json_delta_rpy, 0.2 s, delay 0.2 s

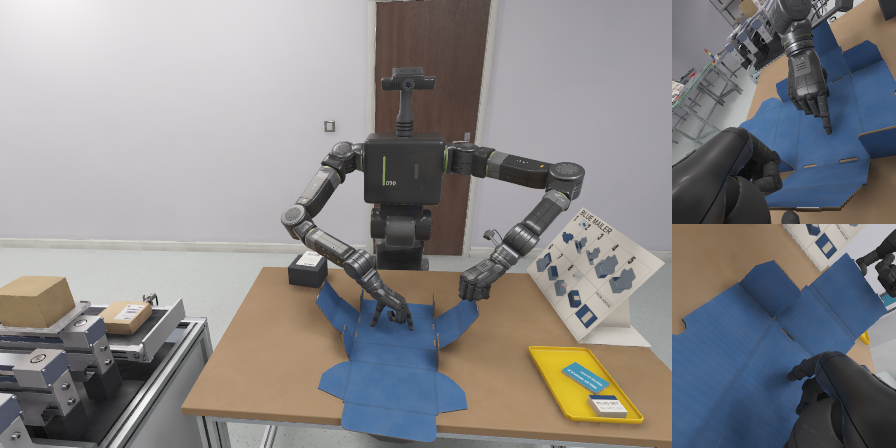R 463 -11 13, 15 1 -99, 2 100 1, 71, tips 15 -12 123, 15 104 124, 6 44 74, -10 40 66, -22 39 60. L 470 199 121, 6 -11 -99, -42 90 -12, 9, tips 16 -17 107, 20 -38 69, 6 -44 74, -10 -41 66, -21 -39 60. Base. Camera 1407 0 727, -91 -17 -37, -17 98 -3

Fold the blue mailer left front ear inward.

{"right": {"position": {"x": -0.3, "y": 0.2, "z": 0.2}, "grip": 0.59}, "left": {"position": {"x": -33.8, "y": -16.0, "z": -1.6}, "rotation": {"roll": 1.5, "pitch": -7.9, "yaw": -4.7}}}
